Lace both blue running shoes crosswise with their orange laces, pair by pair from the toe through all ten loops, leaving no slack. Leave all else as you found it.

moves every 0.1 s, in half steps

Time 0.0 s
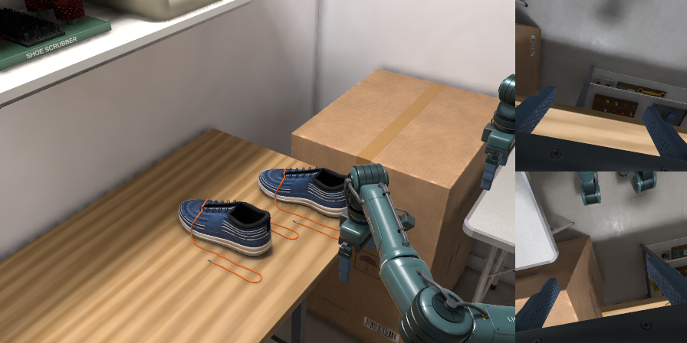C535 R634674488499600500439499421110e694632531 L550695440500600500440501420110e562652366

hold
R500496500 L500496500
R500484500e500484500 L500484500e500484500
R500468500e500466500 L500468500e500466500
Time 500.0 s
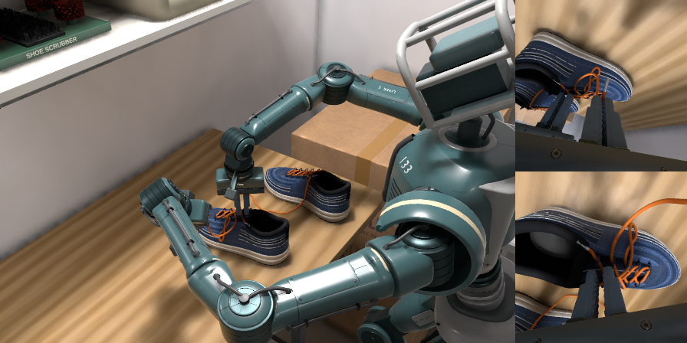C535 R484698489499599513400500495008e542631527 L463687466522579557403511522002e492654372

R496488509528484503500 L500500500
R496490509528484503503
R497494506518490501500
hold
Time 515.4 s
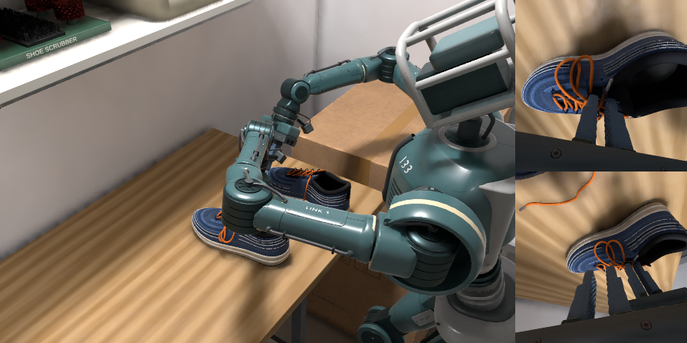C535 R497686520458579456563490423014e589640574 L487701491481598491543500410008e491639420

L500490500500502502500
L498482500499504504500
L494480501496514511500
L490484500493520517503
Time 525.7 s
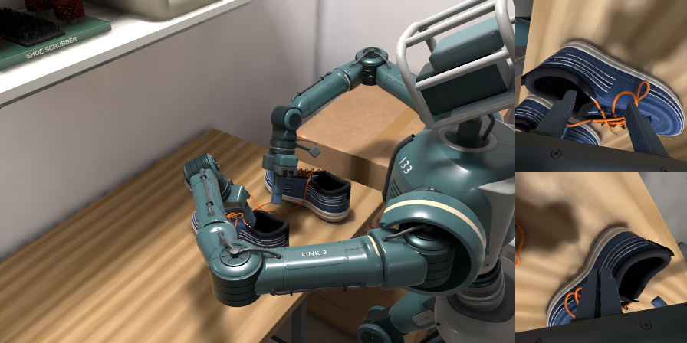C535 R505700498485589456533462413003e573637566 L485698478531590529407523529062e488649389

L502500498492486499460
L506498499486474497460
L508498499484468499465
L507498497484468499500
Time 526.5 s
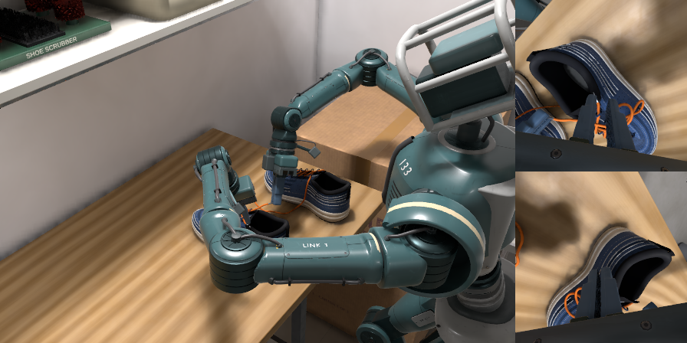C535 R505700498485589456533462413003e573638566 L487697477524595521405527485013e488643391

L507498497484468497500
L507500497482468497500
L509496498482468499500
L509496498484470499500
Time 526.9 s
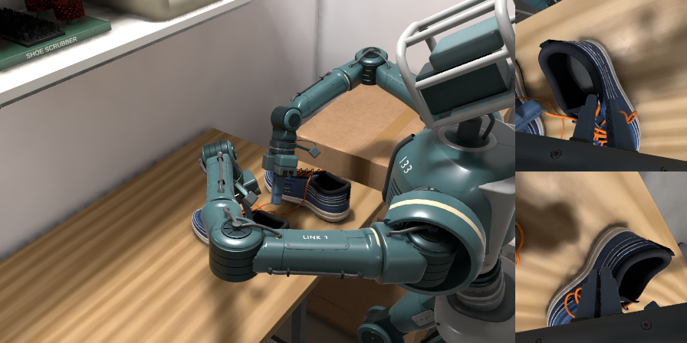C535 R505700498485589456533462413003e572637566 L489696477522597514412525460013e488639394

L505498497490482498500
L500500500
hold
L500500500502500500500
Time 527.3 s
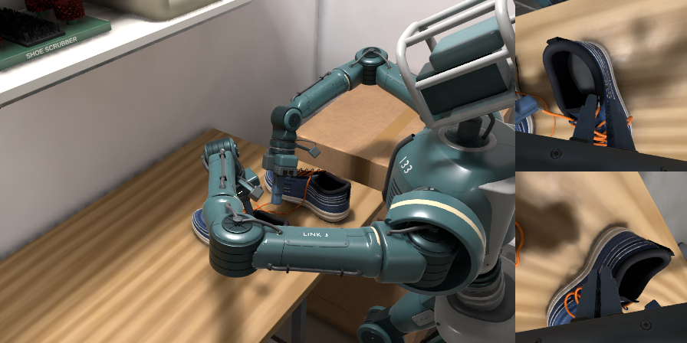C535 R505700498485589456533462413003e572637566 L489696476521597511416524452013e488639395

hold
L500500500
hold
L502506502498498500500
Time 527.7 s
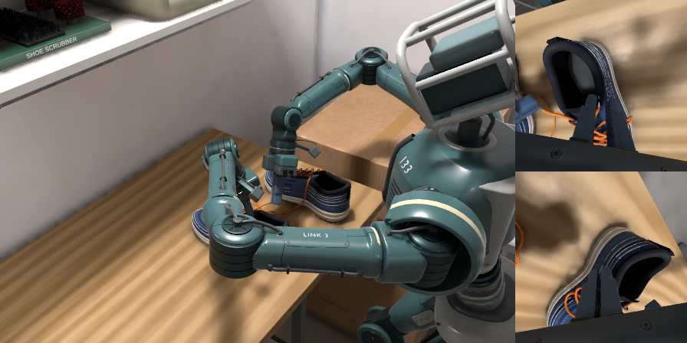C535 R505700498485589456533462413003e572637566 L489696476521597512416524452013e488639395

L504512503498496500500
L506516503498494500500
L506514501498494500500
L504514501
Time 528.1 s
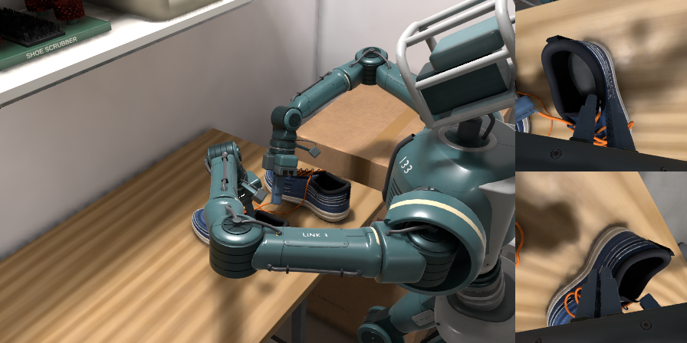C535 R505700498485589456533462413003e572637566 L491699477521597511418524448013e488640396

L504512501500498500500
L504512503
L502508502
L500504500
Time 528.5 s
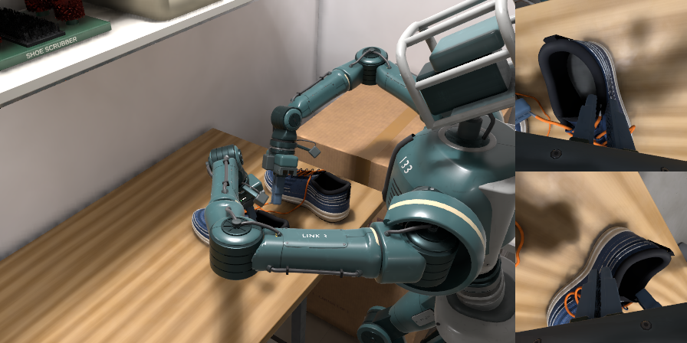C535 R505700498485589456533462413003e572637566 L491702477521597511418524447013e488641396

L500502500
hold
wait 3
L500500500500500500486
hold
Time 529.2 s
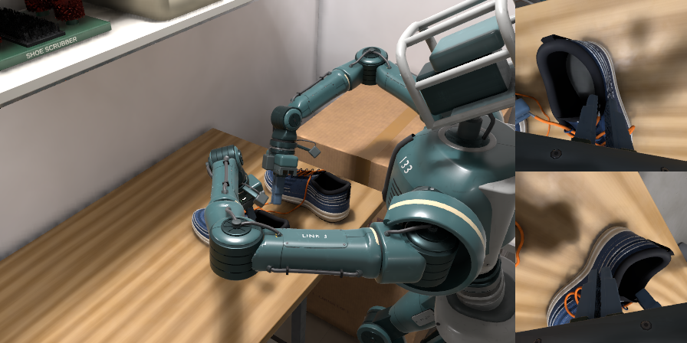C535 R505700498485589456533462413003e572637566 L491702477521597511418524447007e488641396

hold
hold
hold
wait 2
R516484535509492498500 L497498485500502500500
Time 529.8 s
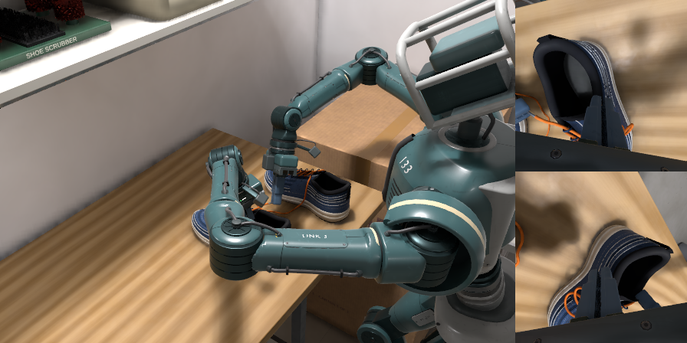C535 R505699499486589457533463413003e572637566 L491702477521597511418524448003e488641396

R529470573519486495500e536472517 L490494466500506500500
R535462588523484496500e543464518 L466480441499518506500
R533464585523482496500 L443468424498532510500
R533462585523482496500 L431460414498538512500
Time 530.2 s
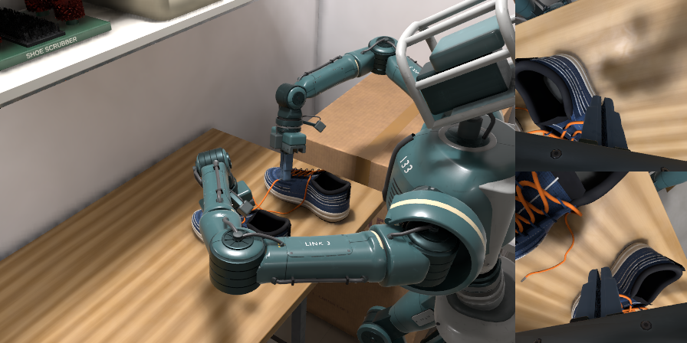C535 R513692517492595470544476413003e581631570 L482697463518598508409519462003e489639387

R533462587523482496500 L427460411498540512500
R535462588523482496500 L427458411497542514500
R533462587523482494500e537476507 L427458409497542514500e513480452
R533462585523484494500e536474505 L427458411498542512500e517480454
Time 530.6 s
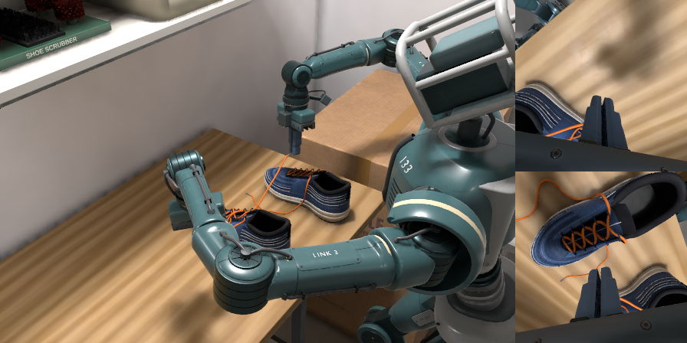C535 R520683536498599486554489417003e589627572 L466688444509600503401510491003e491636375

R533462585523484496500 L425458411498540512500e516484460
R530468579521486498500 L430462416498538512500
R528472568517488497500 L435462421498534512500
R525478553 L449472434499522508500
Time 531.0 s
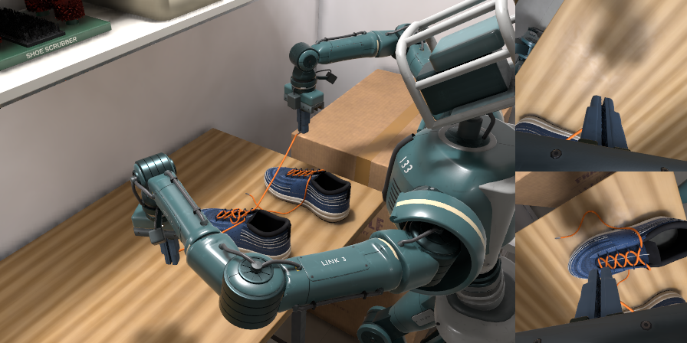C535 R526677551500600499562499422003e597625574 L452679427502600501402502517003e495634367

R519484538 L465480449499510504500
R512492521 L481490472
R505498507 L494496491
hold
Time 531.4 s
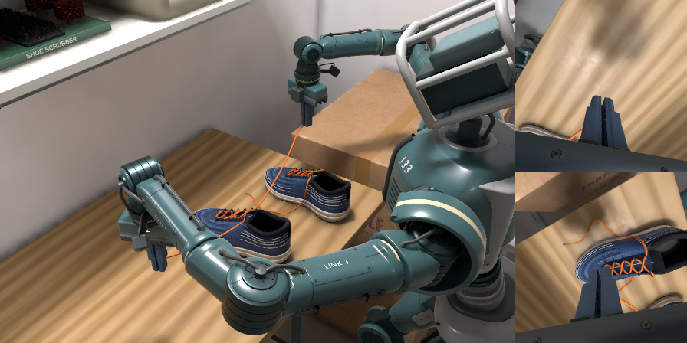C535 R529675555501600500562499421003e601625575 L448677422501600500402500520003e496634364

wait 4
R500500500 L500500500
R503498505 L498498498
R505496507 L495496493
R504496509 L494496491
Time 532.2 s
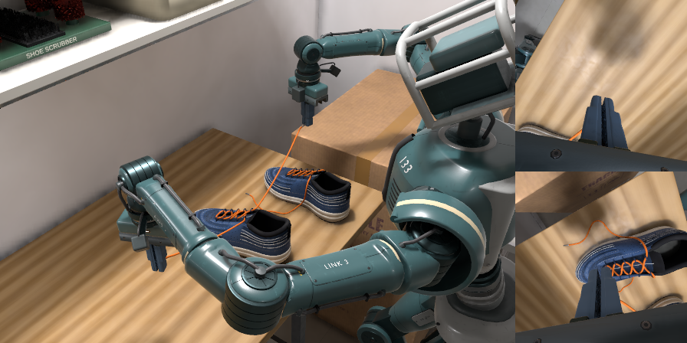C535 R529675556501600500562499421003e601625575 L448677421501600500402501520003e496634364

R504496509 L494498491
R506496509 L494498491
R506496509 L496496491
R506496509 L496496491
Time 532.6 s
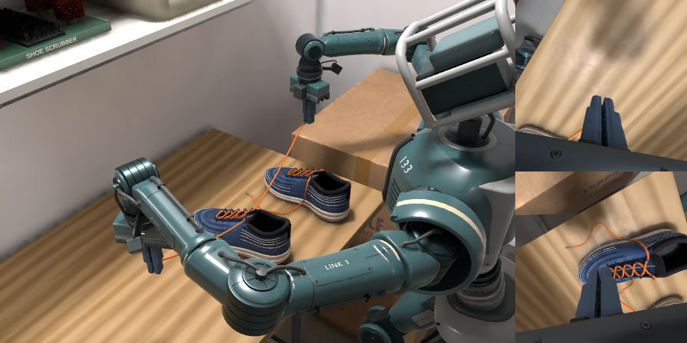C535 R531674558501600500562499421003e603626575 L446676419501600500402501520003e496634364

R504496509 L494496491
R504496509 L494496491
R504496509 L496496491
R506496509 L496498491
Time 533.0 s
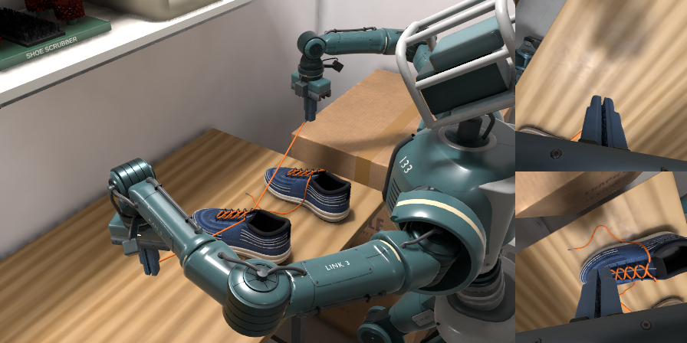C535 R532673560501600500562499421003e604626575 L445676417501600500402500520003e497634363

R506496509 L494498491
R506496509 L494496491
R506496509 L494496489
R506496509 L494496489
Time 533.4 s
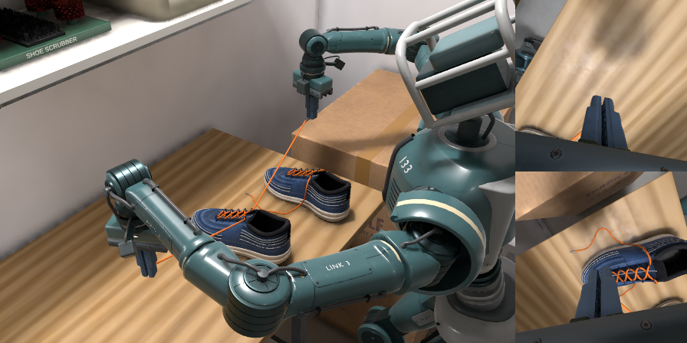C535 R533672562500600499562499422003e606626576 L444675416501600501402501520003e497634363

R498502498 L502500502
hold
hold
hold
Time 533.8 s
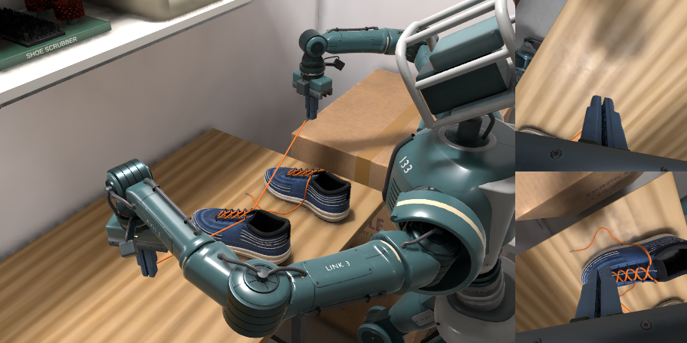C535 R533673561500600500562499422003e605626576 L444675416501600500402501520003e497634363

hold
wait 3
R482458474506508509500 L506500534500516500500
R465418447512516521500 L512500569500532500500
R458412429515520537500 L515500586500540500500
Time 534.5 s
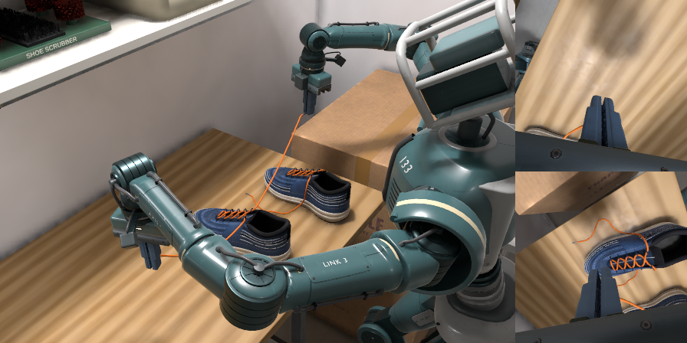C535 R529664556493600504557507418003e603623574 L446675423501600500405501531003e495634367

R456430429514522554500e510468490 L515500584500538500500
R453446424511526561500e510474492 L517498584500538500500
R448460417504528556500e488474488 L517500584500538500500
R440482407489528535500e451470479 L515500584500538500500
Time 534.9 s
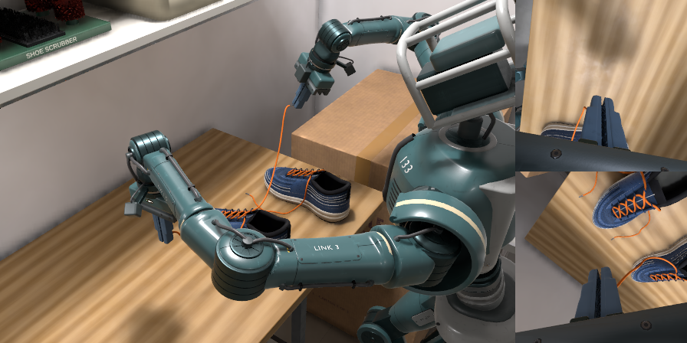C535 R519651539457589517532533411003e603616572 L449675441501600500418501557003e491633380

R436504405477526514500e424470470 L513500584502538500500
R436520415476510498500e418482469 L513502582502538502500
R441528434482488487500 L513504582500538502500
R446534463494460479500 L510508577500538502500
